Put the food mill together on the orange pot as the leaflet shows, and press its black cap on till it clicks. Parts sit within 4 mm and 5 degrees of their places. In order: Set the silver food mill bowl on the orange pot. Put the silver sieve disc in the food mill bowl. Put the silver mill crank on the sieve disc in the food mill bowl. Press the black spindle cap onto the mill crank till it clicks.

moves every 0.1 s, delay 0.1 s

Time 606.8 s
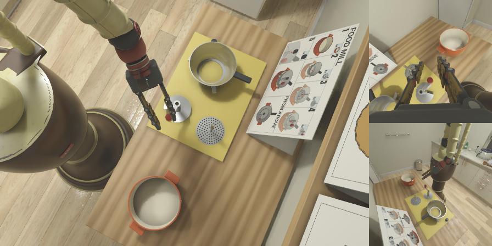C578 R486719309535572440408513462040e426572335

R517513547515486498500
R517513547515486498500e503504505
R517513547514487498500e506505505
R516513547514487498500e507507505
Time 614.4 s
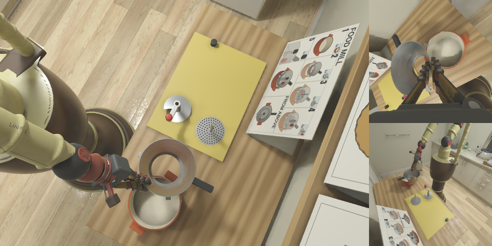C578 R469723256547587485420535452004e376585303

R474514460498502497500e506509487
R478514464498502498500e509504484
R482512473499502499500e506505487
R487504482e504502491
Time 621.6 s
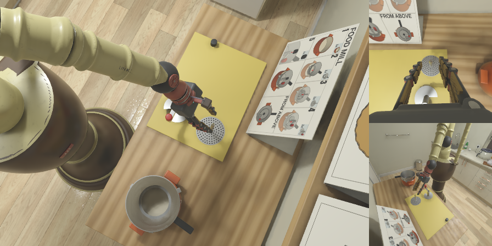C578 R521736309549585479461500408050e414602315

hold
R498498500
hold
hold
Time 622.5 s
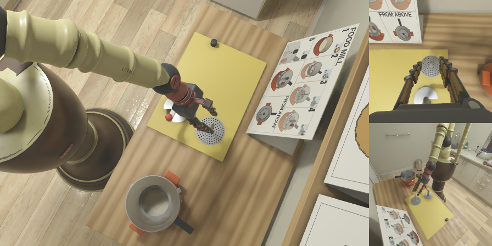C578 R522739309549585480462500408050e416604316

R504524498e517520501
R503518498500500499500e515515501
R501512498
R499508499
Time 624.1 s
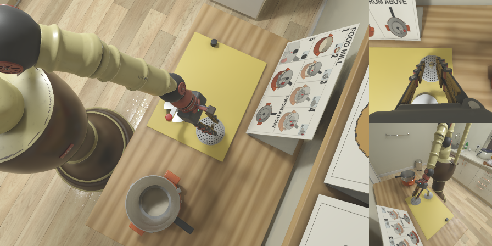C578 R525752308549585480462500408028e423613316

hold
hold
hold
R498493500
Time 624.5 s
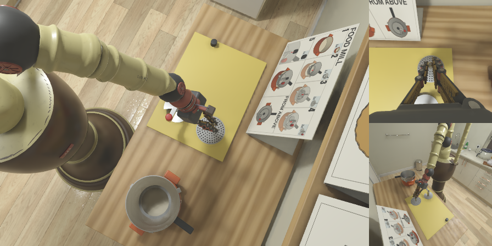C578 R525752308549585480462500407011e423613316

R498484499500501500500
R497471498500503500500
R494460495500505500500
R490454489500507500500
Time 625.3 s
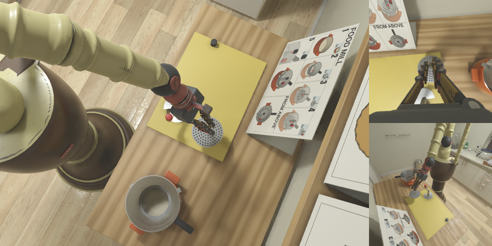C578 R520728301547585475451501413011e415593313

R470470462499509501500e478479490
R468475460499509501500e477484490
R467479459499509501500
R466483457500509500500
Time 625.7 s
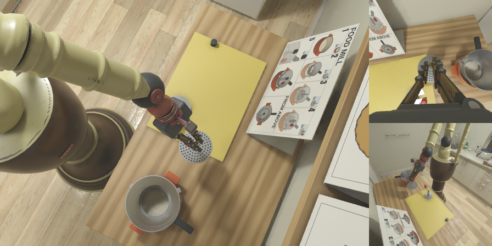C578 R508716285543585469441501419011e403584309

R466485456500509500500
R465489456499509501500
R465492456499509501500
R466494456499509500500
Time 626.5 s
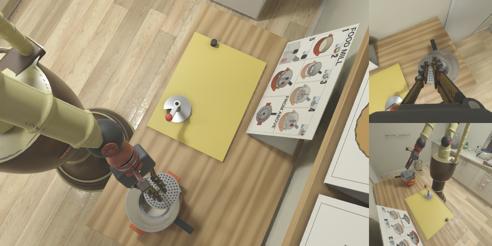C578 R480711249534585460423500436011e387577301

R488505486e500508497
R492505492500502500500
R495504496500502500500
R497502498
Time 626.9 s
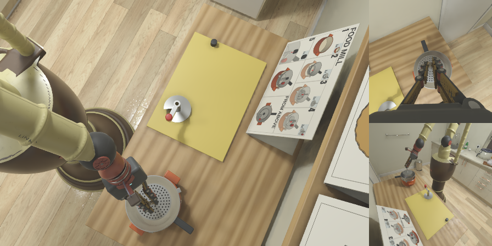C578 R476713244533585458421500439011e387579301

R498501499
hold
hold
hold
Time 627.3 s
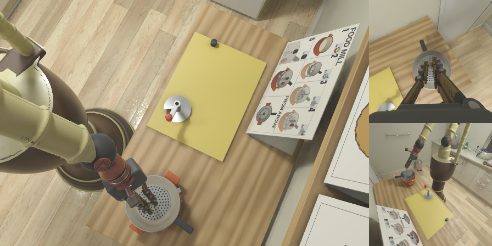C578 R476715243532585458420500440011e387580300

hold
hold
R498497500
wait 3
R498507499
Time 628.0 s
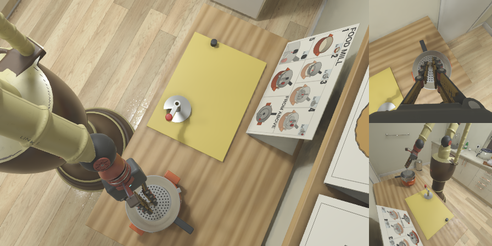C578 R476714243532585458420500440011e387579300

R498517498499500500500
R497526498
R497529499
R497531499499500499500
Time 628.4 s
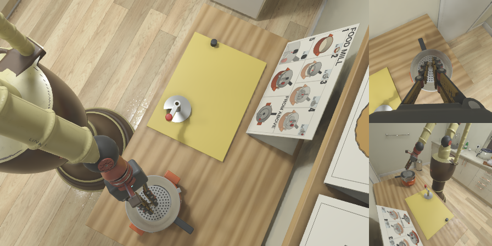C578 R476721243532585457420499440011e389585300

R497530499e512523495
R498524500e516515494
R499518501
R499514501
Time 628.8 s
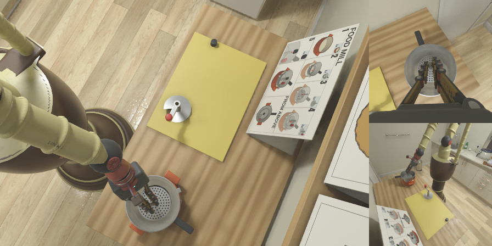C578 R475734242532584456420499440011e393593298

R497510501e507509497
R498506500e508505496
R498504500e507503496
Re505503497
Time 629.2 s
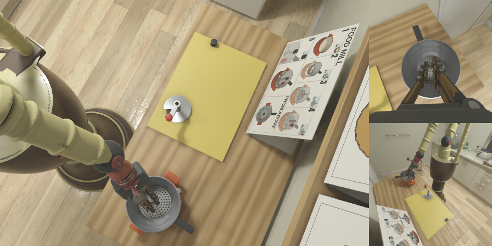C578 R475739243532584456420499440011e396597297

hold
hold
hold
R499499500500500500539
hold
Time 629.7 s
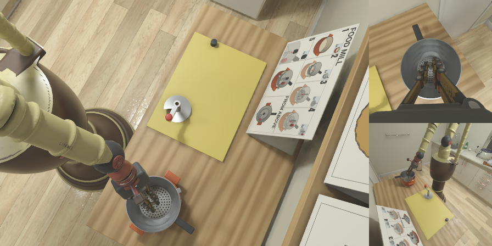C578 R475740243532584456420499440011e396597297

hold
hold
hold
hold
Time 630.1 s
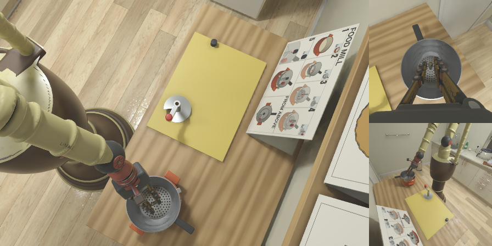C578 R476740243532584456420499440025e396597297

R498498499
hold
hold
hold
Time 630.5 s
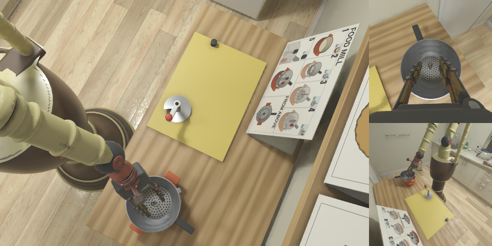C578 R476740242532584456420499440050e396597297

R498488500
R499477500
R499464499500500500505
R499459502500499500500
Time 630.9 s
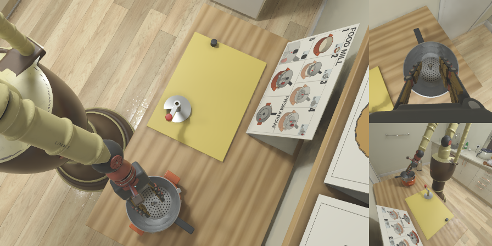C578 R475734243532584456420499440050e395594297

R502462517500496500500
R504471535501493500500
R505482548501492501504
R506491553501491501497
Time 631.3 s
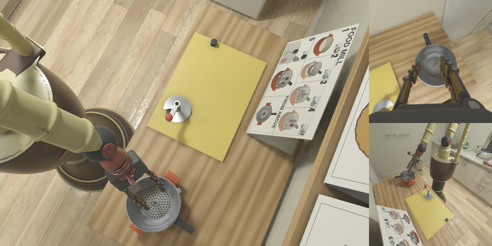C578 R477721252535584459425500434055e391581301

R506498555501491501500
R506501554502490500500
R506502555502490500500
R506503555502490500500
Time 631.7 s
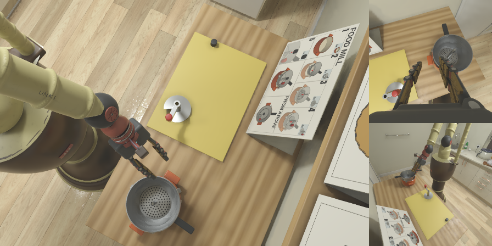C578 R480720275540585464434499425052e389579307

R506505555502490500500
R506507554502490500500
R505509552502491500500
R505510549502491500500
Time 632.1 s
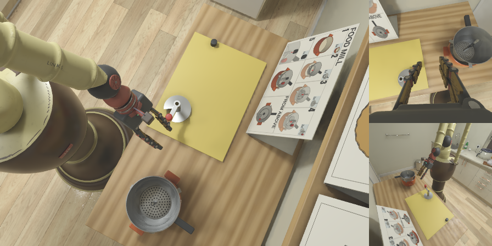C578 R483723300544585471445500416052e390580313

R504511540502492500500
R503510531501494500500
R501509521501495500500
R500508513
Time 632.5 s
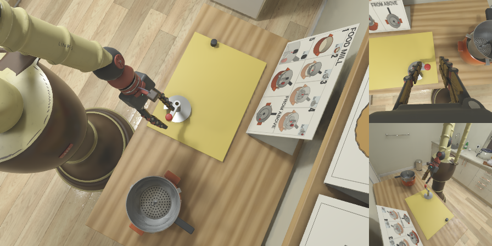C578 R485728313545586476453500412052e393584317

R500506506501498500500e509503503
R499504503501498500500e508502502
R499501501e504502501
R498500500e502502500
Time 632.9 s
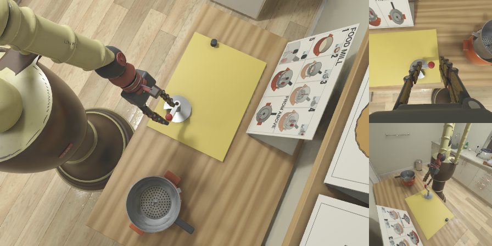C578 R485731315546586478455501411052e395585317

Re502501501
hold
R499500500
R500506499501499499500
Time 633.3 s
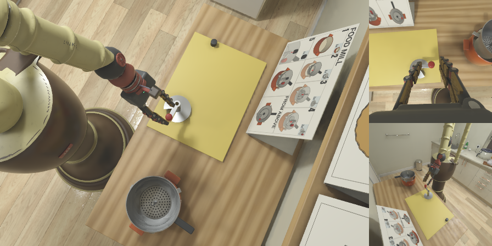C578 R485731315546586478455501411052e395585317

R501512498501498499500
R501517497501498499500
R501519498502498499500e509516499
R500517499
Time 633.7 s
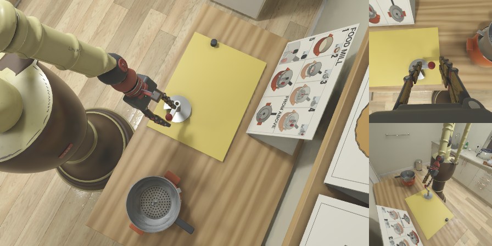C578 R487738314547586481457503410052e397591317

R499513500
R499508500
R497506500e507505501
R498502500
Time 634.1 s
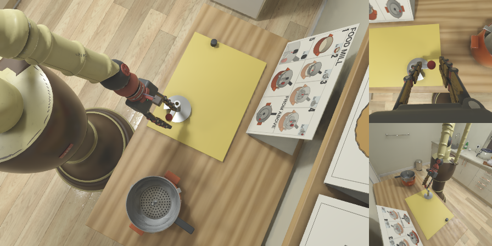C578 R487743315548586481458504409052e398595317

hold
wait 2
R498498499500500500460
R498498499500500500460
R499498500500500500460
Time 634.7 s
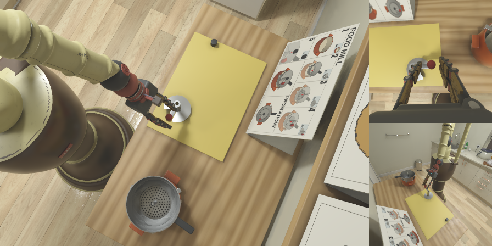C578 R487743314548586481458504409052e399595317

hold
R499499500500500500460
R498499499500500500460
hold
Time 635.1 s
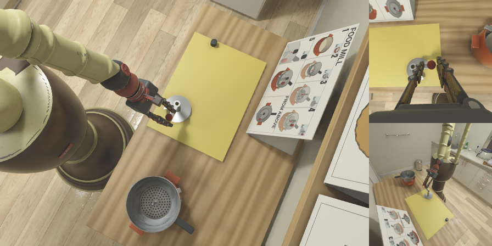C578 R487743315547586481458504409032e399595317

R498498500
hold
hold
R499496500
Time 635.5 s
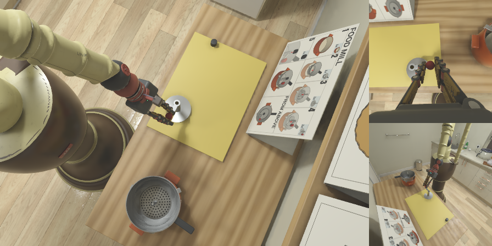C578 R487743314547586481458503409024e399595317

R499489501499500500500
R499479502
R499471502498500500500
R498469500498500500500
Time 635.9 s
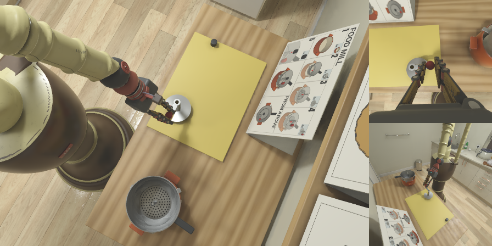C578 R487740315547586480458502409024e399591317

R497471489498502500500
R496475475499504500500
R496475462500507500500
R495473455500508499500
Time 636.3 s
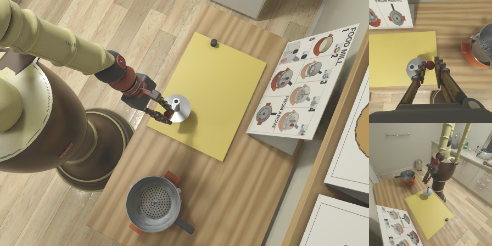C578 R486729311547586477456500410024e397582316

R494472453499509500500
R493472453499509500500
R494472453499509500500
R493472453499509500500
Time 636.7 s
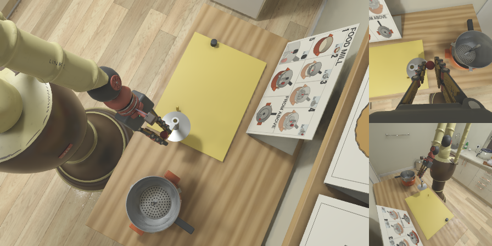C578 R484718292544586472446501416024e393573310

R492473453499509500500
R491473452499509500500
R489474451499509500500
R488475451500509500500
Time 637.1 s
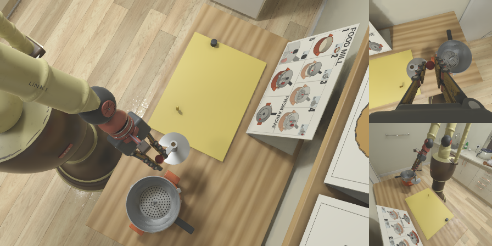C578 R482708272540586467436501423024e390565306

R485478452500509500500
R483480452499509500500
R479485453499509500500
R477489457499508500500
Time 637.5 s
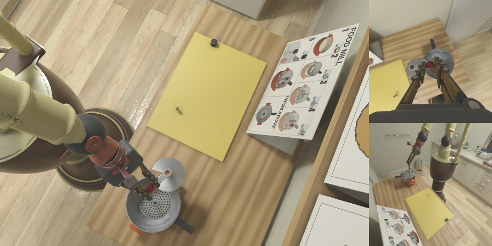C578 R476699252536586463427501431024e389559301

R476496466499507500500
R478500475499506500500
R481503484499504500500
R486504490499503500500
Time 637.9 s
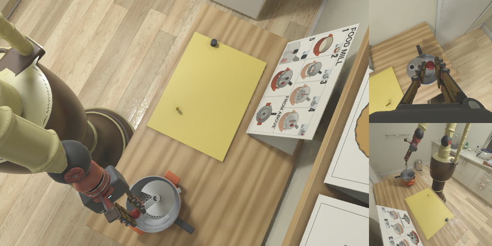C578 R467697237532586460421501439024e386557298

R491503494
R494501497500501500500
R496500499
hold
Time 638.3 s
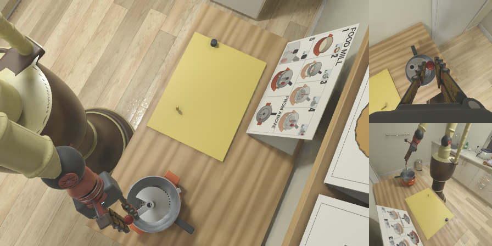C578 R464699234531585458419500441024e385559298

hold
hold
R498499499
R498501499501501499500
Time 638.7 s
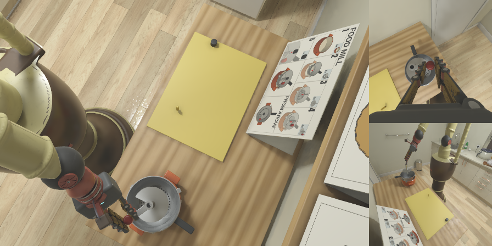C578 R463700234531585458419500441024e385559298

R498503499
R498504499
R498504499501500499500
R497504499
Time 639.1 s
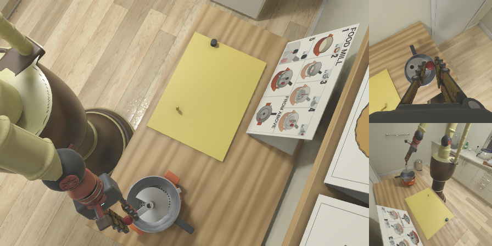C578 R463702234531586459419501442024e386560297

R497503499
R498504499
R499503499
R498504500
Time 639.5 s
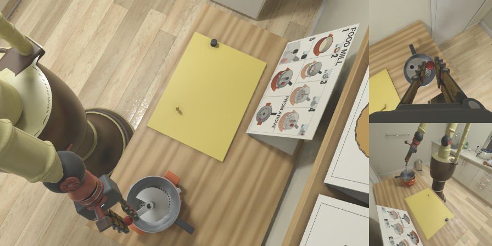C578 R463704233531586459419502442024e386562296

R498504500
R498504500
R498502500
hold
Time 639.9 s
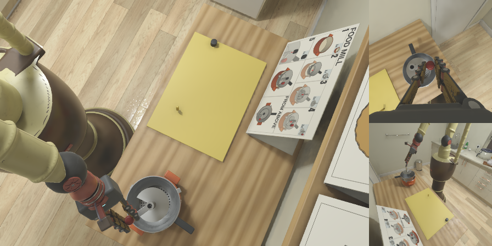C578 R463706233531586459419502442024e386564296

hold
hold
R498508500
R498519499
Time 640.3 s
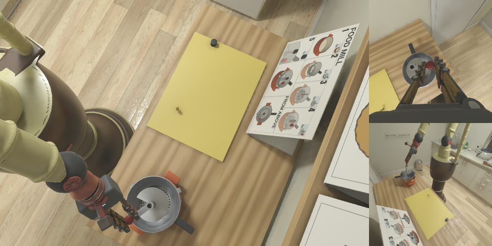C578 R463707234531586459419502442024e386564296

R498528499
R498530500
R497531500
R497530500
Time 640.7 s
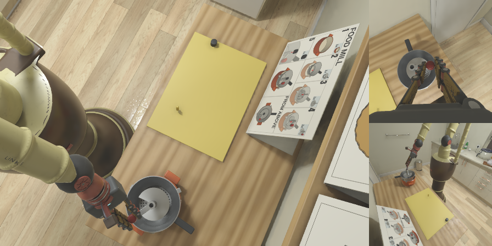C578 R463721233531586459419502442024e389577295

R497525500501500499500
R498519500
R498512500500500499500
R498507500
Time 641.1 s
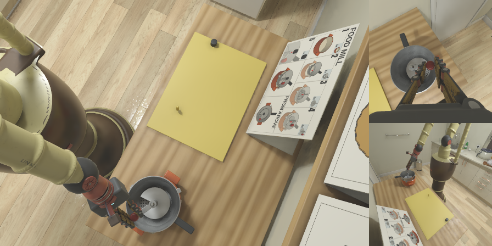C578 R463730233531586460419502442024e389585294

hold
hold
hold
hold
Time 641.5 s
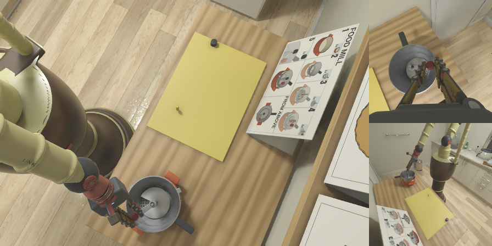C578 R462731233532586460419503442024e389587294

R499499500500500500528
hold
hold
hold
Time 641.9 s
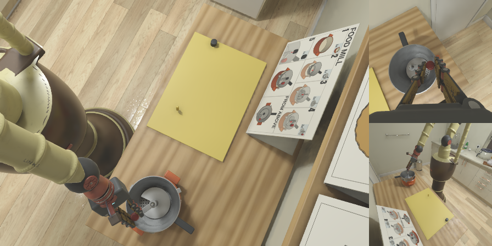C578 R463731233532586460419503442026e389586294

hold
hold
hold
hold
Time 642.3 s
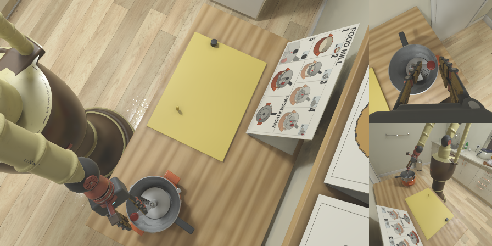C578 R463731233532586460419503442052e389587294

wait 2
R498488500
R498477500500500500503
R499464500
R499459502
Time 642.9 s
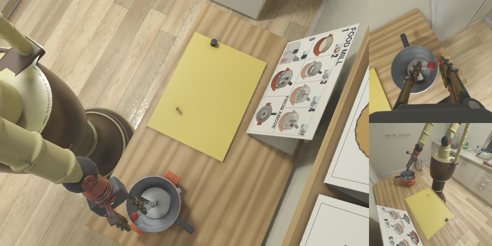C578 R463727233532586460419503442052e388583295

R504461512500497500500
R509471526500495500495
R515486539500493501500
R518498548500491501500
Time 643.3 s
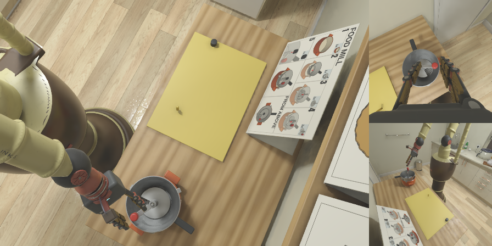C578 R465712238534585460421503439055e386570298

R520506552501490500506
R520507552501490499500
R520508552501490500500
R519509552501490500500
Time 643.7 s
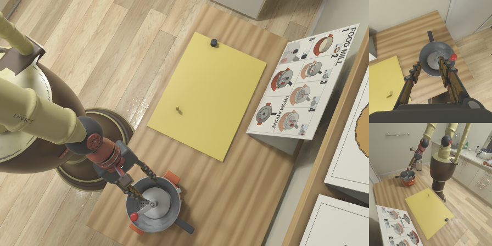C578 R473713259537586464429502430050e387570303

R520510552501490500500
R519511552501490499500
R519510552501490499500
R519510552501490499500
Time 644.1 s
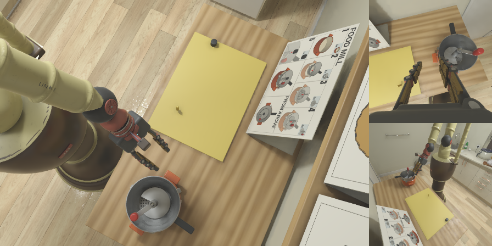C578 R482718280541586469439501421050e392573308

R519510552501490500500
R520511551501490500500
R520512551501490500500
R519512551501490499500
